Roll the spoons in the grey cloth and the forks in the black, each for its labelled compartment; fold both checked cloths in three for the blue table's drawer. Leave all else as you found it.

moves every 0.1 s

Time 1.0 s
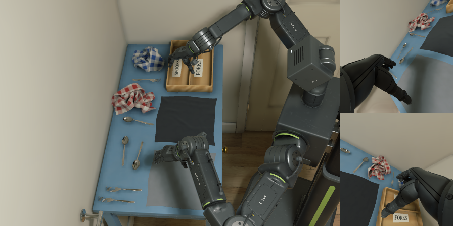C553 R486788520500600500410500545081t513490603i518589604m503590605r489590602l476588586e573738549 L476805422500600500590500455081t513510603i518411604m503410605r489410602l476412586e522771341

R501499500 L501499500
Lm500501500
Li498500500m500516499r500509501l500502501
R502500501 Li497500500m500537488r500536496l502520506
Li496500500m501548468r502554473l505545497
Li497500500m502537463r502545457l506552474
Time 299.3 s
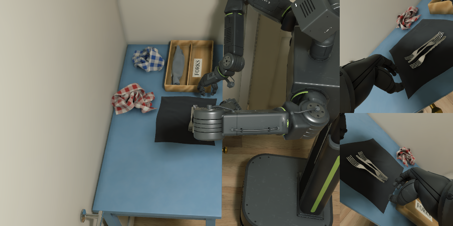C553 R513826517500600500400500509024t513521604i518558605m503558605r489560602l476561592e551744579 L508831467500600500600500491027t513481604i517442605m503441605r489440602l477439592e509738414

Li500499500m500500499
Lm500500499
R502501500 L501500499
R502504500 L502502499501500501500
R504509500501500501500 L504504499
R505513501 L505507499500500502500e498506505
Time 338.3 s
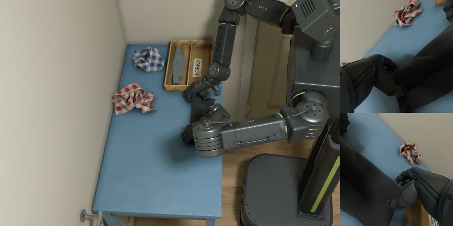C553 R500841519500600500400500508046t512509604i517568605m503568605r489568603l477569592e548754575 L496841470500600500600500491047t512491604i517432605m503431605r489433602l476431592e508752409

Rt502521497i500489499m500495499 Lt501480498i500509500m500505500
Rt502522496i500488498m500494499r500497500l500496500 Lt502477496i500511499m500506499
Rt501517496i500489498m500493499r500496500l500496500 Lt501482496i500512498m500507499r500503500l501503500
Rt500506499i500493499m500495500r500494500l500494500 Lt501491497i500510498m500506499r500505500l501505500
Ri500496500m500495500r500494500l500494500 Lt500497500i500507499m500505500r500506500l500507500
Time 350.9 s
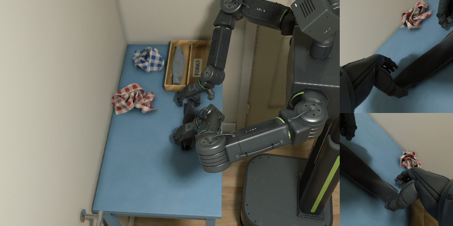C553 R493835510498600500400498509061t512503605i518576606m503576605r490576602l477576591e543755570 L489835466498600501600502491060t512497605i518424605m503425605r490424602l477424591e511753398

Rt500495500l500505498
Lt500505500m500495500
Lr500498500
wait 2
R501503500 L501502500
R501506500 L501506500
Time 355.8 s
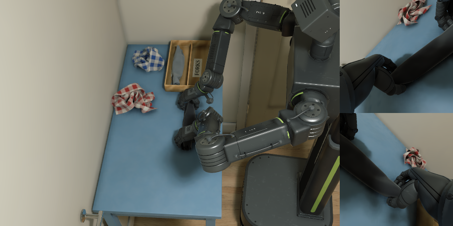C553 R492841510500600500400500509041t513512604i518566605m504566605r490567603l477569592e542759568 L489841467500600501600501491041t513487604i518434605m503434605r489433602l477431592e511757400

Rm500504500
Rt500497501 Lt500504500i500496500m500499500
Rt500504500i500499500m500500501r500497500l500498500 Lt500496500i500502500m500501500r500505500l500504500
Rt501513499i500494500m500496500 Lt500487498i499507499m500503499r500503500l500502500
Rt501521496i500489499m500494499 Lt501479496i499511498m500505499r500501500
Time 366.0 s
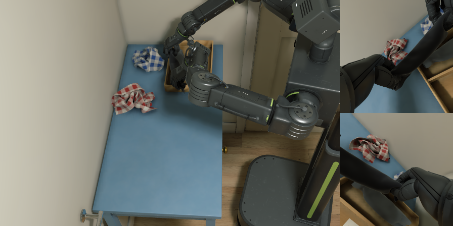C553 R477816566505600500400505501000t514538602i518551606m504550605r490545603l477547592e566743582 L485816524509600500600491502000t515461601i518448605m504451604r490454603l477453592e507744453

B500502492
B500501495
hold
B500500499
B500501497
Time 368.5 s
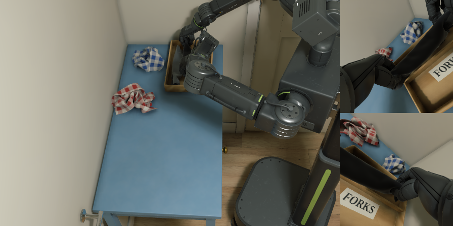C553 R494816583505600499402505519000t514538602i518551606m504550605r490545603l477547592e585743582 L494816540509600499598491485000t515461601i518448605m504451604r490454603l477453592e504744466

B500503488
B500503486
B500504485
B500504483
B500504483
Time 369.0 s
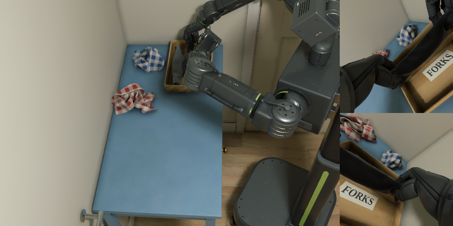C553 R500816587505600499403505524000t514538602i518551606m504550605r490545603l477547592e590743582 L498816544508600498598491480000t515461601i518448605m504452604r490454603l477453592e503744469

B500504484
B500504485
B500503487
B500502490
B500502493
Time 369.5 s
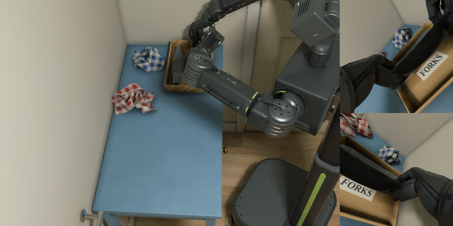C553 R505816590505600499404505529000t514538602i518551606m504550605r490545603l477547592e596743581 L501816548508600498596491475000t515461601i518448605m504452604r490454603l477453592e503744473

hold
hold
hold
hold
hold
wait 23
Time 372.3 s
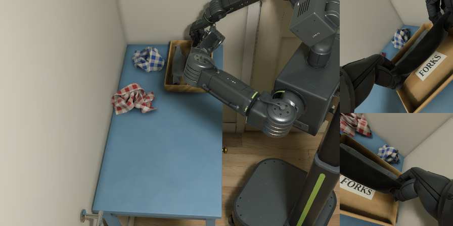C553 R506816591505600499404505529000t514538602i518551606m504550605r490545603l477547592e596743581 L502816549508600498596491475000t515461601i518448605m504452604r490454603l477453592e503744473

R501504498 L501504499
R502510498 L501511499
R503520499 L502520499500499501500
R504526499500500501500 L502527499
R504529499 L503529499501499501500
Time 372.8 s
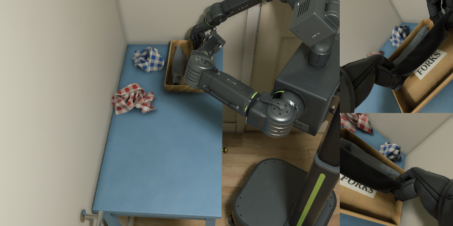C553 R507823591504600499404504529000t514538602i518551606m504550605r490545603l477547592e596745581 L502823549508600498597492476000t515461601i518448605m504452604r490454603l477453592e504748475

R504528498 L503529499501499501500e503529503
R505524498501500501500 L504524498501500502500e502529501
R505521498 L504521498e502531500
R505518498501500501500 L505518498501500502500e502526498
R506517498 L505517498e503523499
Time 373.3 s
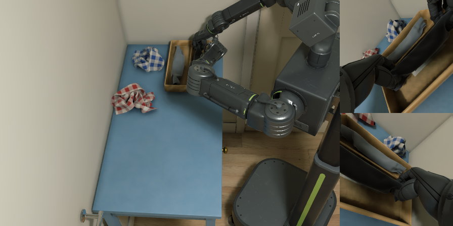C553 R508833591503600499404503529000t514538602i518551606m504550605r490545603l477547592e595751581 L504833549506600498597494476000t515461601i518448605m504452604r490454603l477453592e505759475

R506515498501500501500 L506515498501500502500e504520500
R506513498 L505513498501500502500e504517500
R505510498500500501500 L505510498e504516501
R503506498500500501500 L503507498e502513498
R502503498 L502504498
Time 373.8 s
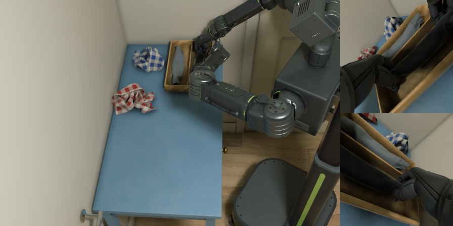C553 R510838591502600499404502529000t514538602i518551606m504550605r490545603l477547592e596754581 L505838549504600499597496476000t515461601i518448605m504452604r490454603l477453592e506766475

hold
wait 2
Rt501511496 Lt500490496
Rt501509497i499490497m500496499 Lt500491497i499510497m500503499
Rt500508497 Lt500492497
Rt500504498i499493497m500497499r500502500l499502500 Lt499497499i500508498m500501500r500499500l500498500
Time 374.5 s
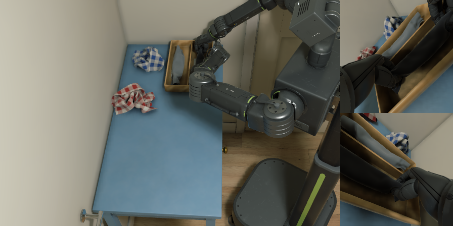C553 R510838591502600499404502529001t514537602i517551606m504550605r490545603l477547592e596754581 L505838549504600499597496476000t515460601i517448605m504452604r490454603l477453592e506767474

Rt499496501i500497499m500500499r500505500l499505500 Lt498506501i500503499m500498500r500496500l500495500
Rt499490502i500501499m500501500r500506499l500505500 Lt498512503i500501500m500497501r500494500
Rt499490502m500502500r500505500l500506500 Lt498512503i500499500m500497501l500495500
Rt499492502r500503500 Lt499509502
Rt500495501i500503501m500503501r500503500l500504500 Li500498500m500497500r500497500l500497500
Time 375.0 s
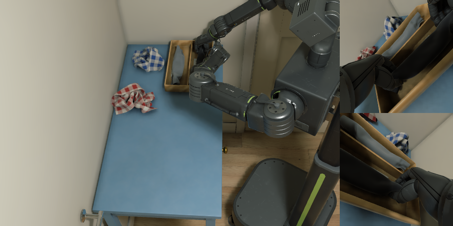C553 R510838591502600499404502529012t512527604i517551605m504552605r490552602l477553592e596754581 L505838549504600499597496476011t513473605i518448605m504449605r490448603l477447592e506767474

Rt500496500i500503500m500503500r500504500l500504500 Lt500504500i500497500m500496500r500496500l500496500
Ri500503500 Li500497500
Rr500502500
Rt500498500i500502500m500502500r500502500l500502500 Lt500502500i500498500m500498500r500498500l500498500
R501498499t500497500i500503500m500504500r500503500l500503500 L501498499t500503500i500497500m500497500r500497500l500497500
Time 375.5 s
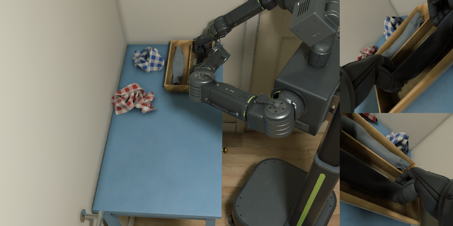C553 R510838591502600499404502529019t512524604i517555605m503555605r490556602l477558592e596754581 L505838549504600499597496476019t513476605i518445605m504445605r489444603l477443592e506767474

Li500497500
hold
Rt500497500i500503500m500502500r500502500l500502500 Lt500502500i500498500m500498500r500498500l500498500
R500498498r500502500l500502500 L500498498t500503500i500498500m500498500r500498500l500498500
R500496498t500497500i500503500m500502500r500503500l500503500 L500497498t500502500
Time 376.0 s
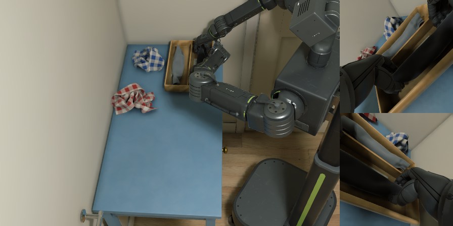C553 R510838591502600499404502529027t512520604i517559605m503559605r490559602l477561592e596754581 L505838549504600499597496476026t512480604i518441605m504441605r489441603l476439592e506766474

R500494498t500497500i500503500m500503500r500503500l500503500 L500494498t500504500i500497500m500497500r500497500l500497500
R501492498r500503500 L500492499t500502500m500498500
R501491498t501496500i500503500m500504500r500503500l500503500 L500491499t500504500i500496500m500496500r500496500l500496500
R501489499 L500490499t500502500i500498500m500498500r500498500l500498500e499489502
R500488499t500497500i500503500m500503500r500503500l500503500 L500489499t500504500i500496500m500496500r500497500l501497500e499486502
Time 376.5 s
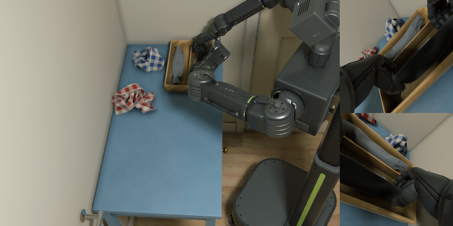C553 R510835591502600500404502529036t513515604i517563605m503564605r490564602l476565592e597752581 L505835549504600499597496476034t512484604i518437605m504437605r489436603l476435592e505765474

R500488498t500498500l500503500 L500487499t500502500i500498500m500498500e500484505
R500486498500500499500t500497500i500503500m500502500r500503500 L500486499t500503500i500497500m500497500r500497500l500497500e500485504
R501485498m500502500l501502500 L500485498e499484502
R501482498t500497500i500502500m500502500r500502500l501502500 L500482498500500499500t501503500i500497500m500498500r500497500l500497500e499481502
R500480498500500499500 L500479498499500498500i500498500e499481502
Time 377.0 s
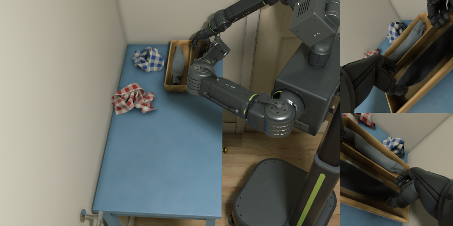C553 R510830591502600499404503529042t513512604i517566605m503567605r489567602l477569592e598749582 L505830549504600499597496476041t512487604i518434605m504434606r489433603l477431592e504757475

R499472497499501498500t500499500 L499472497499502497500e496471498
R499465496499502498500 L498465496499505496500t500501500e496463496
R498462495499503498500 L497462495499507496500e496458494
R498465495 L497466494499507496500e497463493
R499477496500502499500 L499477495499505497500e499475495
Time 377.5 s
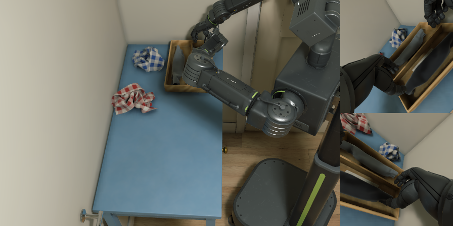C553 R510817590505600498405505532044t513511604i517567605m503567605r489568602l477570592e599742582 L505817547508600498595491470044t513489605i518432605m504433606r489432603l477430592e503742473

Le500487497
R500496498 L500496498
hold
hold
hold
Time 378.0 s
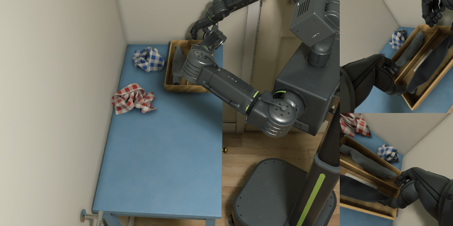C553 R509814590505600498406505533044t513511604i517567605m503567605r489568602l477570592e600741582 L504814547510599497594489468044t513489605i518432605m504433606r489432603l477430592e503739472

B500500503
B501501513
B503501528
B504502542
B505502555
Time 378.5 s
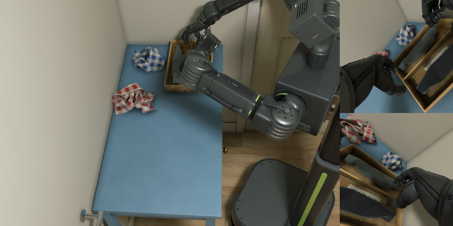C553 R497814581505600499403505524044t513511604i517567605m503567605r489568602l477570592e590741581 L496814538510599497597489476044t513489605i518432605m504433606r489432603l477430592e501739465

B506503565
B507503573
B507504576
B507503577
B507503575
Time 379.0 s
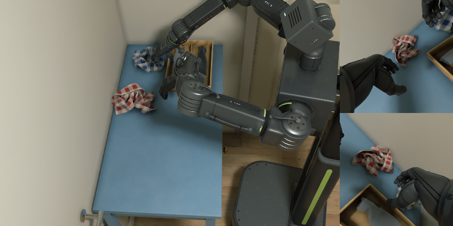C553 R464814548506600500400506498044t513511604i517567605m503567605r489568602l477570592e555741573 L474814506511599500599489502044t513489605i518432605m504433606r489432603l477430592e498739438

B507503570
B506503561
B505502550
B504502537
B502501522
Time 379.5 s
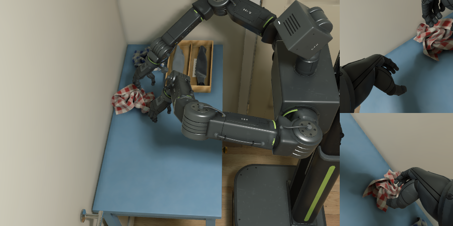C553 R447814521505600501402506480044t513511604i517567605m503567605r489568602l477570592e529741561 L464814482510599502597489520044t513489605i518432605m504433606r489432603l477430592e501739418

hold
hold
hold
hold
hold
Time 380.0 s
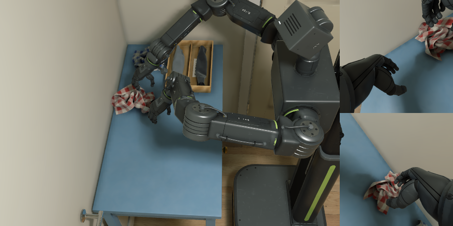C553 R447814520505600501402505479044t513511604i517567605m503567605r489568602l477570592e528741560 L464814481510599502597490521044t513489605i518432605m504433606r489432603l477430592e501739416

hold
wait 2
R501499500500501500500 L501499500500501500500t500499500r500501500l500501500
R501499502500502500500 L500500500499503500500i500501500m500501500
R502499505500503500500 L500500501499506501500
R503500508500505500500 L500500502498509501500t500499500l500501500
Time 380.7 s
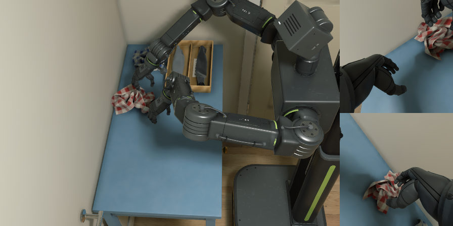C553 R447814521505600501402505481044t513511604i517567605m503567605r489568602l477570592e528741560 L464814481510599501598490518043t513488605i518433605m504433606r489432603l477431592e501739416

R503500511500506501500 L499500504498512502500i500501500
R503500513500508501500t500501500l500499500 L499500505497514502500r500501500
R503500516500509501500 L498501506497517503500
R503500517500511500500 L498501507496519503500l500501500
R503500518501511500500 L497501507496521503500t500499500i500501500m500501500
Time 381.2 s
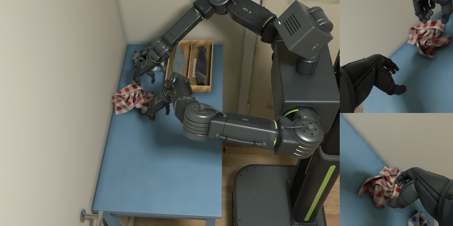C553 R447814527505600500400505492043t513512604i517567605m503567605r489568602l477569592e530741563 L463814484507600495600493497042t513488605i518434605m504434606r489433603l477432592e501739417

R503500519501512500500t500501500r500499500 L497501508496521503500r500501500e500501504
R504500519501512501500m500499500 L497501508496522503500t500495500i500503500m500502500
R504500519500512501500 L498501509496522503500t500498500i500501500m500501500r500502500
R504500518500512501500 L498502509496522503500l500501500
R503500517500512501500t500501500 L497502509496521503500
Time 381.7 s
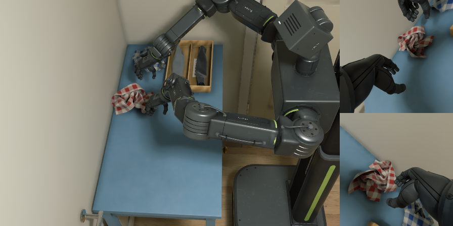C553 R448815535504600499401504510042t513512604i517567605m503566605r489567602l477569592e532741565 L461815487500599487594496467037t513485605i518436605m504435606r489435603l477433592e501739417

R503500515501511501500t499500500i500499500 L497502509496520503500
R502500513500510500500t500499500 L497502509497520503500t500499500i500501500m500501500
R503500511501510500500t500499500 L497503510497519503500t499500500
R503500510500510500500 L496505511497519503500r500501499l500501500
R503501509501510501500 L496507513498519503500e499517505
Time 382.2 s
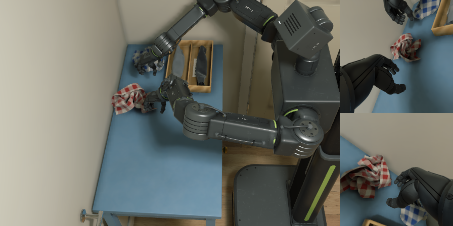C553 R449815541503600499403504525042t512512604i517566605m503566605r489567602l477569592e534741566 L459817492491598483581497441036t513485605i518436605m504436605r489436602l477434592e501742419

R502501509501510501500t500501500l500499500 L496509515498520504500t500499500i500501500m500501500r500501500e499523503
R502501509501510501500 L496511517498521504500e499529504
R503501509501511501500e499501499 L495512517498521505500l500501500e500530506
R503501508500511501500e499504500 L495514519499521505500e502530507
R503501508500511501500 L495514519499521505500e503532510
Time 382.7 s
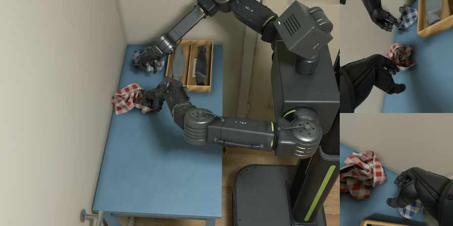C553 R450816546502600499408502540041t513513604i517566605m503566605r489567602l477568592e534742567 L456821499481597483560498420035t512484605i518437605m504437605r489436602l477435592e501752421

R503501507500510501500 L494515519499520505500e505532512
R503502507501510501500t500501500r500499500 L494515518499520505500t500499500i500501500m500501500r500501500e506531514
R502502506501509501500m500499500 L495515517500518505500e507529515
R502501506501508501500 L496513516500517504500l500501500e509527514
R502501505501507501500 L497512514500514504500e510524514
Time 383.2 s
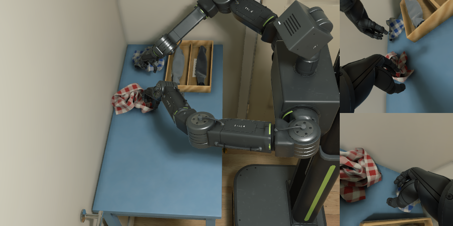C553 R450817549500600499415501552040t513513604i517566605m503566605r490566602l477568592e534743567 L453828508471595488535499406033t513484605i518438605m504438605r489437602l477435592e504764426

R502500504501506500500 L497510511500512503500t500499500i500501500r500501500e509520515
R502500502500504500500i500499500 L499507508500509503500e507515513
R502500501500503500500 L499505505500506502500e507513509
Le504508506
hold
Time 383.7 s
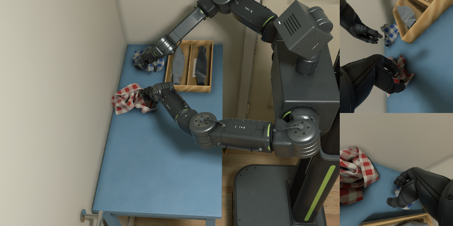C553 R450817550500600500418500557040t513513604i517565605m503565605r490566602l477568592e534743567 L452831512467594492523500403032t513483605i518439605m504438605r490438602l477436592e507770430

hold
hold
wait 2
L502504498m500501500l500501500
L502510498
L502518498e509519506
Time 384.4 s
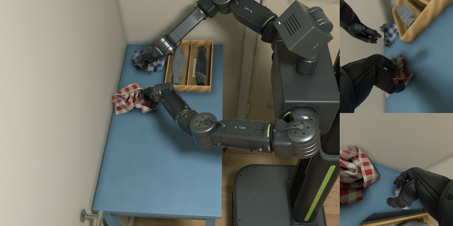C553 R450817550500600500418500557040t513513604i517565605m503565605r490566602l477568592e534743567 L452833512467594492523500403031t513483605i518439605m504439605r490438602l477437592e507771430

L502523498t500499500i500501500r500501500e511522508
L502523497e511521508
L502519497
L502511498
L502505498
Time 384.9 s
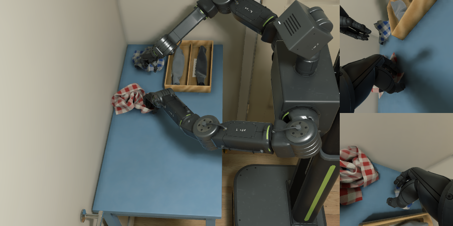C553 R451817550500600500418500557040t513513604i517565605m503565605r490566602l477568592e534743567 L452841512467594492523500403030t513482605i517440605m504439605r490439602l477437592e510778432

hold
Li501499500
hold
hold
Lt500497500i501500501m500501500r500504500l500504500
Lt501491498i501503500m500503499r500505500l500506500
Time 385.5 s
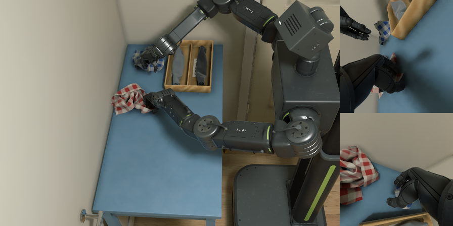C553 R451817550500600500418500557040t513513604i517565605m503565605r490566602l477568592e534743566 L452841512466594493523501403028t513481605i517440605m504440605r490441602l477439592e510778432

Lt501483496i500507499m500505499r500505500
Lt501482495i500510498m500506499r500504500l500504500
Lt501489497i500509498m500504499l500503500
Lt501491497i501510498m500504499r500503500l500503500
Lt500494498i501507499m500504499r500503500l501504500
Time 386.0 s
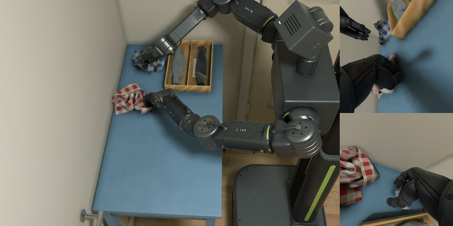C553 R451817550500600500418500557040t513513604i517565605m503565605r490566602l477568592e534743566 L452841512466594493523500403001t514462600i517449603m504446604r490447602l476445592e510778433

Lt500496499r500503500
Lt500495499i500506499m500503500r500503500l500503500
Lm500503500r500503500l500503500
Lt500494498i500507498m500503500r500503500
Li500508498m500503500r500503500l500503500
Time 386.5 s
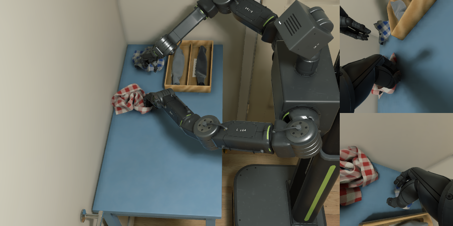C553 R451817550500600500418500557040t513513604i517565605m503565605r490566602l477568592e534743566 L452841512466594493523500403000t514460600i517449604m504451604r490451602l477449592e510778433

Lt500493497
Li500509498m500502500r500502500
Li500509497m500503499l500502500
Lt500492496i500510497r500502500
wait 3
Lt501492497l500501500
hold
hold
Lt501492496m500503499r500501500
Li499511496
hold
hold
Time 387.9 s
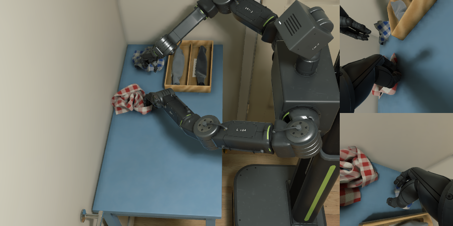C553 R451817550500600500418500557040t513513604i517565605m503565605r490566602l477568592e534743566 L452841512466594493523500403000t514459600i517451605m503453604r490456602l476453592e510778433

hold
hold
Lt501492497
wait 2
L501497496500500499500
R500500497 L502491494500499498500l500501500
R500500496 L502484492500498498500t502492496
R501501494 L504478490501496497500t501497499i499508497m500502499
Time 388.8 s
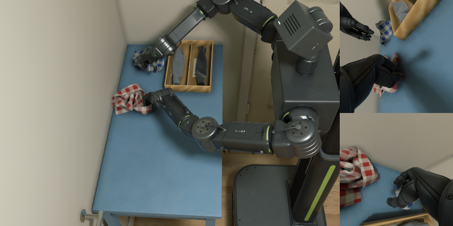C553 R450818550500600500418500557040t513513604i517565605m503565605r490566602l477568592e533743566 L452838510468594492524500403000t513459600i518451605m503453604r490456602l476454592e509777430

R501502491 L506479483501495496500t501499500i499506498m500502500
R501504488 L508481476502494494500t500501501i500505499m500501500
R500507483 L509485465502493492500t501498499i500506498m500502499r500501500
R500509479 L510487457503491491500t501495499i500508498e490494451
R500510477 L511488452503491491500t501493497i499508497m501503499l501501500
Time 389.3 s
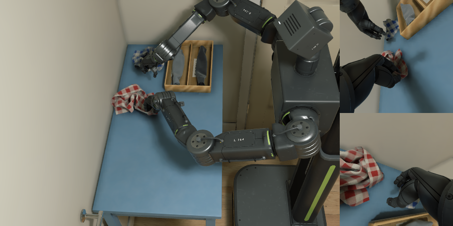C553 R450821544500600500418500557040t513513604i517565605m503565605r490566602l477568592e531744564 L456831498478597492534500406000t513461602i518452605m503453604r490456602l476454592e504774415

R500509478 L511489453503491491500t501491496i499509497m501503499
R501508482 L510492460503493492500t501488495i499511496m501504499r500501500
R501506486 L508494470502494494500m500504498
L505497482
R501501496 Lm500505498r500501500l500501500
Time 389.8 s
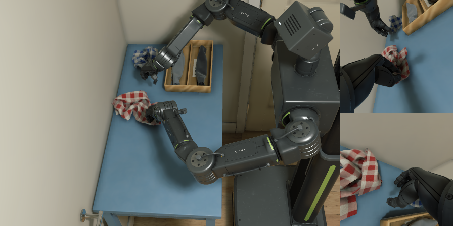C553 R450823538500600500418500558040t513513604i517565605m503565605r490566602l477568592e528746561 L459829485486599494542500409000t513460602i518452605m503453605r490457603l477455592e503773398

Lt501493497i499508497m500504499
L502500499500500499500t500499499i500506498m500502499
Lt500498499
hold
L501499499
R501499498500499500500i500499500m500499500r500499500l500499500
